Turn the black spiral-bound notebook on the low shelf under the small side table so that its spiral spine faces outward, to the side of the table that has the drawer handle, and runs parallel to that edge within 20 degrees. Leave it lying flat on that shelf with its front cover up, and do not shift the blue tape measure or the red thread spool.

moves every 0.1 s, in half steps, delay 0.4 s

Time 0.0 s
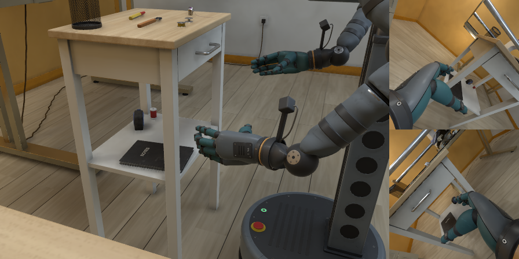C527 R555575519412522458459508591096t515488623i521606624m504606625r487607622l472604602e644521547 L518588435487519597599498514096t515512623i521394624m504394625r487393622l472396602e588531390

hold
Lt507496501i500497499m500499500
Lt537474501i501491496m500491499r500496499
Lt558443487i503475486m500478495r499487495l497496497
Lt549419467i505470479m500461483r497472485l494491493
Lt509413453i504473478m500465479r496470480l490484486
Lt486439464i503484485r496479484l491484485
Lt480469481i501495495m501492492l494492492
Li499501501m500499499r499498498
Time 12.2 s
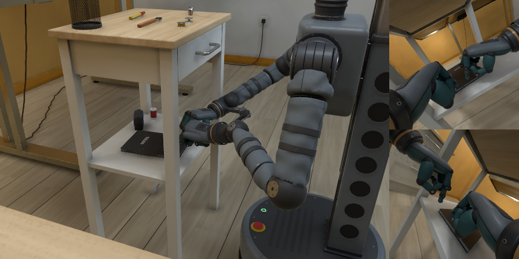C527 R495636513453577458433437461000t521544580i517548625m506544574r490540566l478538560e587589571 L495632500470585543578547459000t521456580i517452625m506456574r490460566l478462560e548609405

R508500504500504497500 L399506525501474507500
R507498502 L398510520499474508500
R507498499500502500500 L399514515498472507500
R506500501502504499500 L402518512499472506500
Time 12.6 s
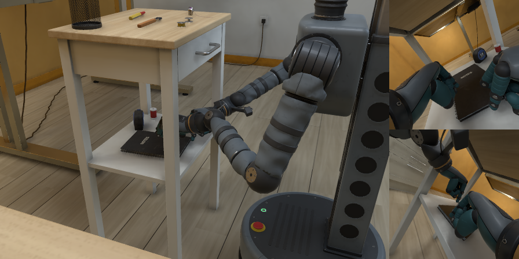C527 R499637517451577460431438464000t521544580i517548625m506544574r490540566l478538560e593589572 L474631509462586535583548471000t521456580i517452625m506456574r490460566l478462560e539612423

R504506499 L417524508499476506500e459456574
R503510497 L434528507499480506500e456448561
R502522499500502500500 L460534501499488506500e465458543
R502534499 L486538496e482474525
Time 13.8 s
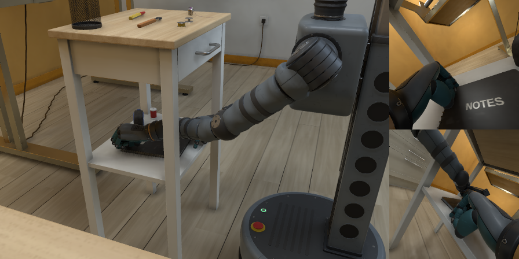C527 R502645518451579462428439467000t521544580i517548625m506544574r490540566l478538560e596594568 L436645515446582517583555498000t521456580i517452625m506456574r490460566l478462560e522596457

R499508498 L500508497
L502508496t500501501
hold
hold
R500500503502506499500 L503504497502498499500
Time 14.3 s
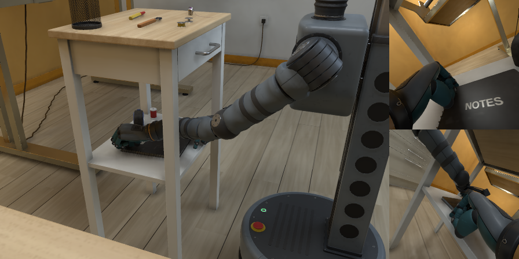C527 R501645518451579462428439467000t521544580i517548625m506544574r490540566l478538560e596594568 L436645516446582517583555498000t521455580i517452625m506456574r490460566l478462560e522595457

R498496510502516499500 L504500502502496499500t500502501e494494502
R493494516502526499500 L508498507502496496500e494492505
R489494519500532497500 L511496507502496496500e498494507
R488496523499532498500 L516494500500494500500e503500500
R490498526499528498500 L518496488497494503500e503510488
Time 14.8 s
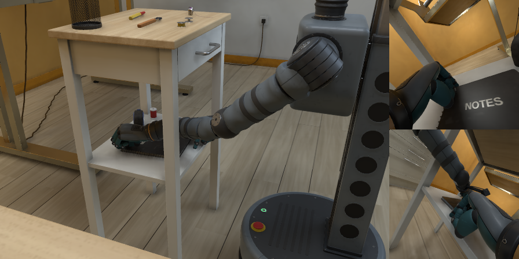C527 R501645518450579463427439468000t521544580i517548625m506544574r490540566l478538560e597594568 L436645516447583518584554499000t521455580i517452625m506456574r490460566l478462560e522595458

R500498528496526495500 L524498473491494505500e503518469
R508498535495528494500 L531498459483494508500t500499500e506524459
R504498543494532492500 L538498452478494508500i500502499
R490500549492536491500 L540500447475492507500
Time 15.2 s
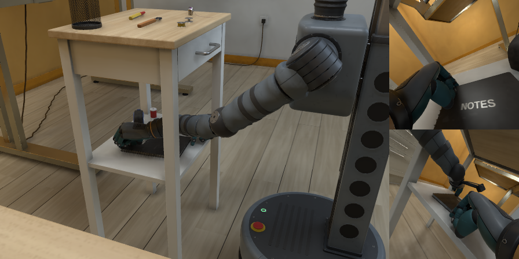C527 R499644523445579474421440485000t521544580i517548625m506544574r490540566l478538560e604601560 L438644517448584516585553502000t521456581i517451625m506456574r490460566l478462560e521595458

R473500553492536491500i500502501 L540500447472492507500i500503499
R460500553494536492500 L544500449471494505500i500499500
R445498547494534492500i499503501 L549502453470496504500i500501500
R440496540495530491500i499503501 L556502458470496501500
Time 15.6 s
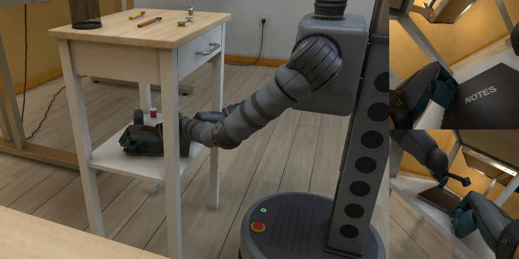C527 R499644532444581483417444505000t521544580i517546624m506544574r490540566l478538560e610606552 L444644509443582504582557500000t521456581i517451625m506456574r490460566l478462560e523600449

R439496536498526491500 L563502470470496498500i501505499
R443498531499520493500 L567502482472496497500t500501500i501505498e516512495
R452498523498516494500 L563502496476498496500i501506498
R460496517499512496500 L552502504481498495500i501505498
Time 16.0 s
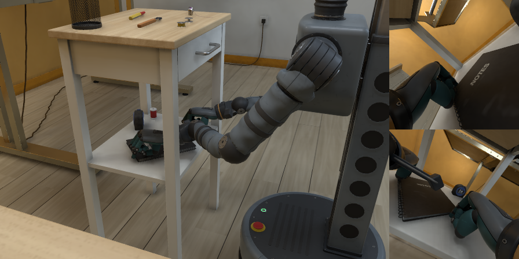C527 R491645543447585493418451530000t521544580i518546624m506544574r490540566l478538560e603612542 L454644497440579484580559491000t521455580i517449625m506456574r490460566l478462560e527605441

R472496510500508497500 L539502507486498496500i500502499
R482498507500504497500 L526502507490500498500i500503499
Re488494507 L514502504i501504499
R497498500 L505502503i500502499
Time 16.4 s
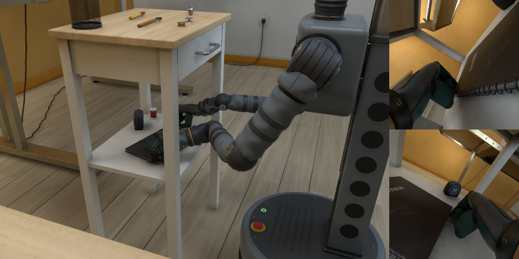C527 R479645551452588499421457544000t521544580i517549625m506544574r490540566l478538560e588613537 L467644492442575467581555481000t521456580i517451625m506456574r490460566l478462560e530608438

Li501506498
Ri500499500
R502498499 L500500500i501504498
R503488503 L499490496i501504498
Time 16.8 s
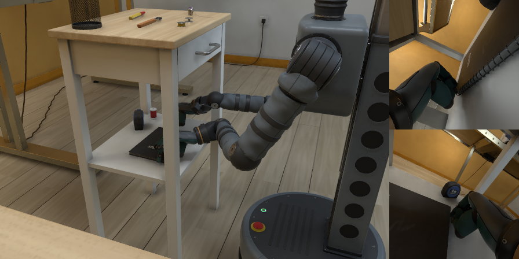C527 R474644553454589500422459547000t521544580i517549625m506544574r490540566l478538560e583612536 L473644493444573461583552477000t521456580i517451625m506456574r490460566l478462560e533608440

R508474507i500499500 L499478493
R523462497498500501500 L507466497497504497500t500499500i500499500
R543460483494498499500 L520460502495506494500i499496502
R561466471492496499500 L535464505492510491500i499495502
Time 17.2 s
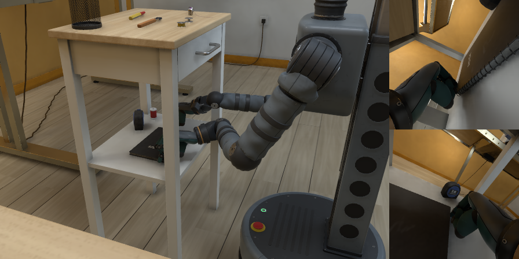C527 R474644553454589501422459547000t521544580i517549625m506544574r490540566l478538560e583612537 L473643492444573461583552477000t521456580i518454624m506456574r490460566l478462560e533608440

R574474461489496499500 L547474504493514488500i500498501
R581478458487494500500 L553480496493514488500i500499500
R583480459487494500500 L557480488493514488500e502504478
R583480459486494498500 L559478484494514487500
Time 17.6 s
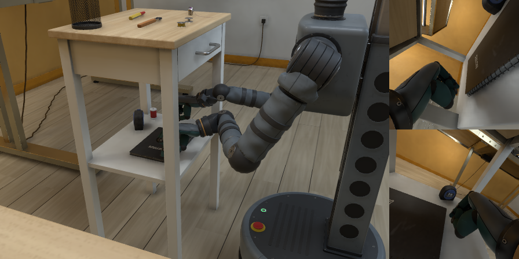C527 R481636551454589498421460547000t521544580i517547624m506544574r490540566l478538560e588612539 L476636492445574461583548473000t521456580i518454624m506456574r490460566l478462560e532608437

R581480460486492498500e577482513 L556478481494514487500e516508475
R576482464487492500500e574476512 L553480480496512488500e531514478
R567484469489494499500e565476507 L547484482497510490500e536514481
R550488476492496499500 L536488487498508494500e530512486
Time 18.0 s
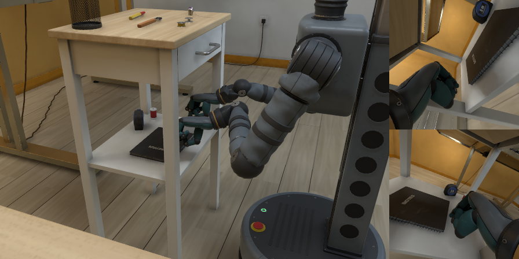C527 R498631542454588488420464548000t521544580i517547624m506544574r490540566l478538560e604613539 L488631491448577463584538461000t521456580i518453624m506456574r490460566l478462560e533609433

R532492485494496499500 L522492490499506496500e521508491
R517496492 L511496494e512504496
hold
hold
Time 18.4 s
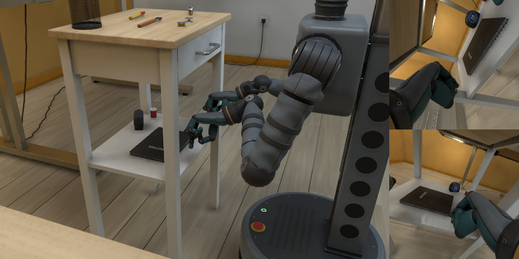C527 R514627534455587478417469547000t521544580i517547624m506544574r490540566l478538560e620608540 L500628487451580466583530453000t521456580i517452624m506456574r490460566l478462560e539612427

hold
Lt500500502i499497501m500500501
Lt499501515i499483504m500499511r500501505l500500501
Lt497517537i500462504m499490532r500499524l501502514
Lt495545540i503454500m498461546r498473550l499490538
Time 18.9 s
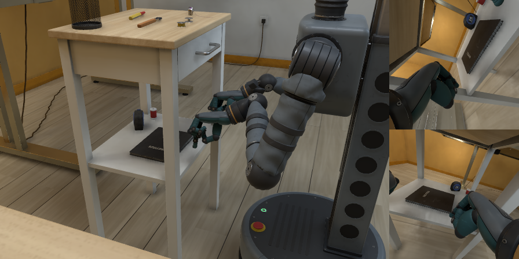C527 R517627533456586476417470546000t521544580i517547624m506544574r490540566l478538560e624606541 L501627487452581467582529451000t521456580i517452624m506456574r490460566l478462560e542613426

Lt496550526i504461496m498441537r497446549l494457546
Lt498537507i504477496m499449517r497437527l493436526
Lt499518499m500477502r500459505l496447503
Lt499508498m500491499r501482498l500478495
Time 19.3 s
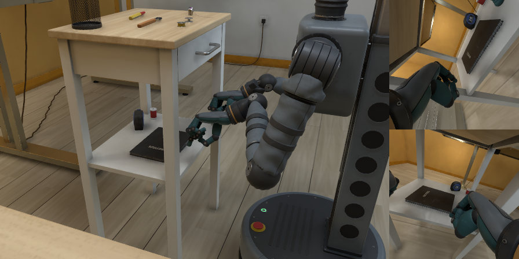C527 R517627533456586476417470546000t521544580i517547624m506544574r490540566l478538560e624606541 L501627487452581467582529451009t519463608i517425629m505452598r490461583l478464569e542613426

Lr501494498l501494497
Ll500496498
Rt500500502i499504501m500500501 Ll500497499
Rt499499516i499516504m500500512r500499505l500500501
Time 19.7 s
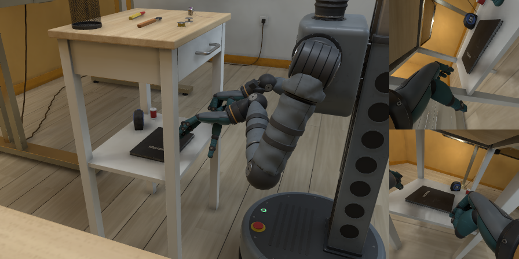C527 R517627533456586476417470546000t521544580i517547624m506544574r490540566l478538560e624606541 L501627487452581467582529451096t515510624i521395625m504397626r487397623l472401605e541613426

Rt497483537i500538504m499511532r499501524l501498514 Ll500499500
Rt495455540i502545501m498541546r498527549l499510538
Rt496449525i504539497m498554537r498555549l495543545
Rt497462507i502522497m499543517r498563527l494564526
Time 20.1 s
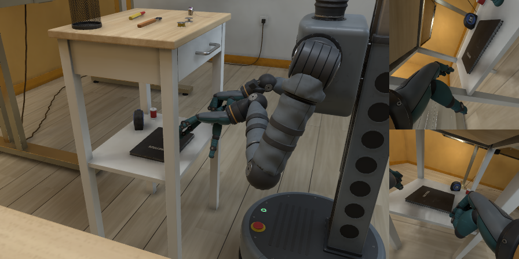C527 R517627533456586476417470546000t521544582i517548625m506544575r490540567l478538560e624606541 L501627487452581467582529451096t515512623i521396625m504394625r488393621l472397603e541613426

Rt499482499i503516496m500523502r500535506l496553504
Rm500513499r500516498l499523495
Rt500497499r500507499l500507496
Rl500504498
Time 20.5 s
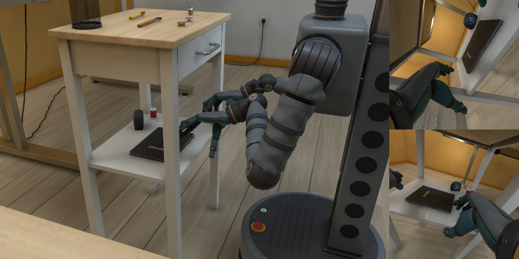C527 R517627533456586476417470546077t516499625i519594627m504588626r488578622l475563607e624607541 L501627487452581467582529451096t515512623i521396625m504394625r488393621l472397603e541613426

Rt500499500m500501500
hold
hold
hold
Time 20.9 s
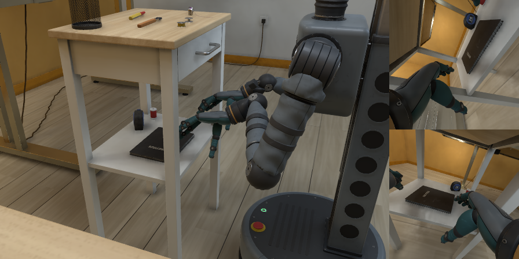C527 R517627533456586476417470546096t515488623i521605624m504606625r488605622l473599605e624606541 L501627487452581467582529451096t515512623i521396625m504394625r488393621l472397603e541613426

hold
hold
hold
hold
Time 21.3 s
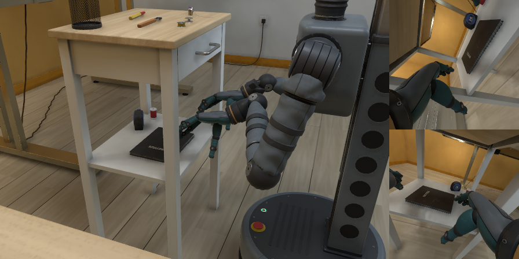C527 R517627533456586476417470546096t515487623i521606624m504606625r488606622l472604602e624606541 L501627487452581467582529451096t515512623i521396625m504394625r488393621l472397603e541613426

hold
hold
hold
hold
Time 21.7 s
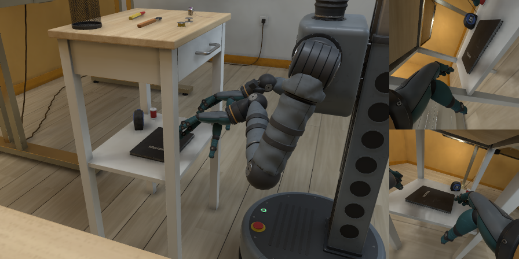C527 R517627533456586476417470546096t515488623i521606624m504606625r488606622l472604602e624606541 L501627487452581467582529451096t515512623i521396625m504394625r488393621l472397603e541613426

done
